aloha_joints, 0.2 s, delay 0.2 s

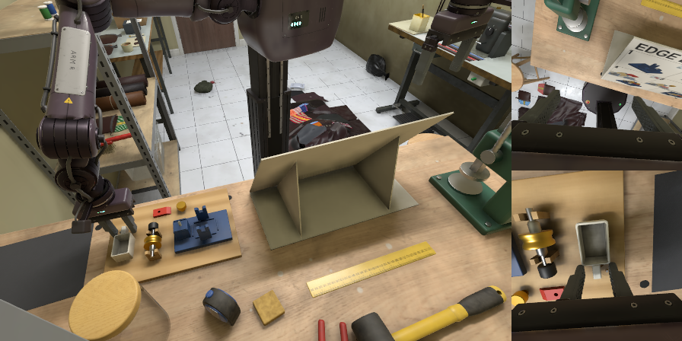R joints -19 100 -21 77 -53 18 96, 322 -646 921, 0 0 -100, -23 -97 0, 36. L joints 134 29 -119 105 -76 35 160, 463 129 1185, 0 0 -100, 0 -100 0, 110. Torso joints 821. Base. Camera 799 -479 1466, -65 28 -71, 44 89 -6
[2.341, 0.512, -2.077, 1.830, -1.319, 0.610, 2.795, 1.00, -0.323, 1.753, -0.358, 1.344, -0.923, 0.310, 1.684, 0.33, 0.821, 0.000, 0.000, 0.000]

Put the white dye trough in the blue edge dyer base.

[2.341, 0.512, -2.077, 1.830, -1.319, 0.610, 2.795, 1.00, -0.315, 1.755, -0.371, 1.346, -0.919, 0.312, 1.686, 0.02, 0.821, 0.000, 0.000, 0.000]
